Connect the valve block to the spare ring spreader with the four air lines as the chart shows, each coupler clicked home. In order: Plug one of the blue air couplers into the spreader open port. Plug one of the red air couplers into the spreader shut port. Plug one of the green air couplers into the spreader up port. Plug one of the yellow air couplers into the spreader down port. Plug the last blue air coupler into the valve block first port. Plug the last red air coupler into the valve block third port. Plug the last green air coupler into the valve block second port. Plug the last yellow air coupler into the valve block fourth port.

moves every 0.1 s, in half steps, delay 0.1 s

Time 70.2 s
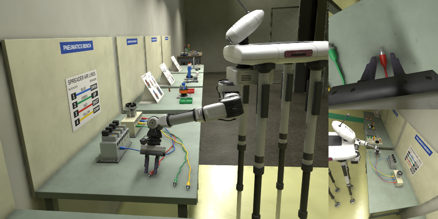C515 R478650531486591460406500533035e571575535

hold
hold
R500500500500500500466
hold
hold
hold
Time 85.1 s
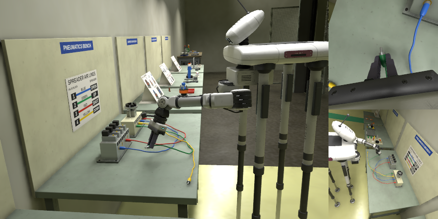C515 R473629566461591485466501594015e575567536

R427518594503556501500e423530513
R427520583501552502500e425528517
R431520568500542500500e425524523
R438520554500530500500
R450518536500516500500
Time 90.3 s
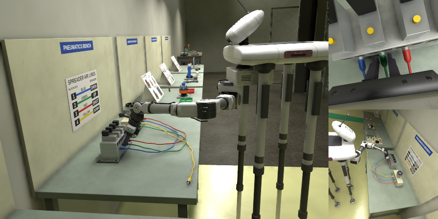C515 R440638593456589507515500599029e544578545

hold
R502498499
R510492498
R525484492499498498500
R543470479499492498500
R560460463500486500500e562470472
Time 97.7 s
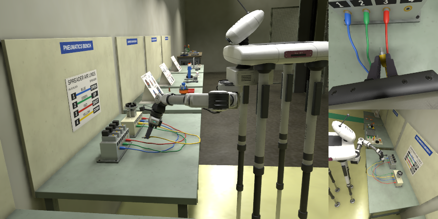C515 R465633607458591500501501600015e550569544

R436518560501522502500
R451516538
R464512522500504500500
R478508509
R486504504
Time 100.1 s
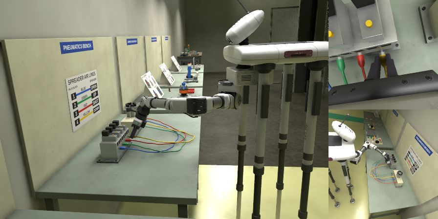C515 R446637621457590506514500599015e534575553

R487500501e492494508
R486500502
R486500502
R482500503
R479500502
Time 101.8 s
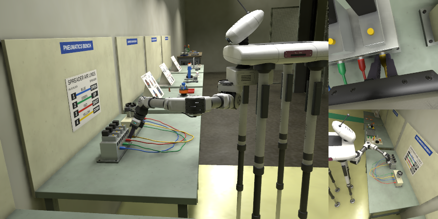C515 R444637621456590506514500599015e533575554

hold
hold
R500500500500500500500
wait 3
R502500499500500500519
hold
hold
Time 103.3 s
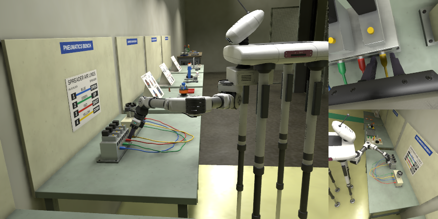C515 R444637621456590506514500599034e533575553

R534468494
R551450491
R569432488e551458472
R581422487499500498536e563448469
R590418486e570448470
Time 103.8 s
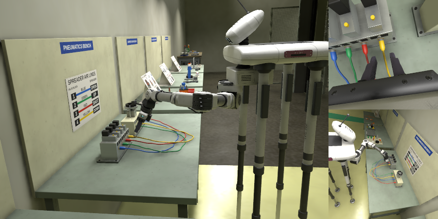C515 R459623619456590506514500599034e544566548

R592422487e573456471
R584430488e568464475
R569442488e558474482
R547460493e542484486
R526478495e524490494
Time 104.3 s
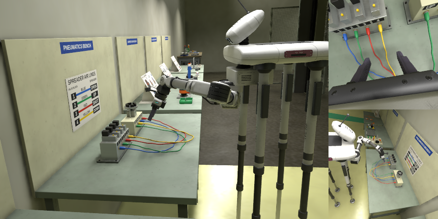C515 R478606616456590506514500599070e560558542

R510490498
hold
hold
R500500500
hold
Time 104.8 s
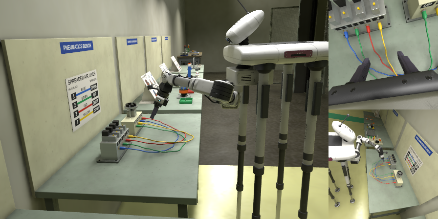C515 R479605616457590506514500599070e561557542

hold
hold
hold
hold
hold
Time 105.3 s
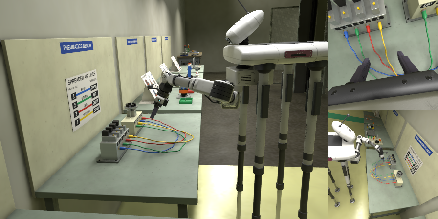C515 R479605616457590506514500599070e561557542

done
